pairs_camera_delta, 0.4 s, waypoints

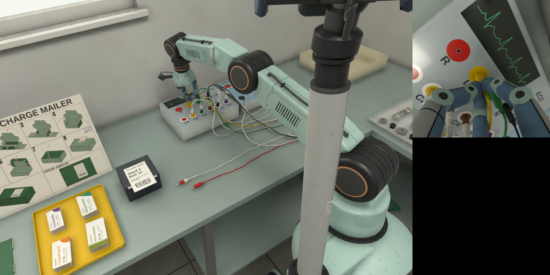R -77 -170 1225, 10 63 77, 52 -69 50, 0, tips 0 -5 147, 9 3 148, -8 3 148. Base. Camera 785, -6 -75 -65

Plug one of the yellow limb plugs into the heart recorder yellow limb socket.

position x=-1 y=-9 z=-7 rotation rx=+0.0 ry=-0.3 rz=+0.4 grip=+16 thumb thumb_x=+0 thumb_y=-14 thumb_z=+0 index index_x=+7 index_y=+7 index_z=-1 middle middle_x=-8 middle_y=+7 middle_z=-1 | base forward=+0 left=+0 turn_left=+0.0
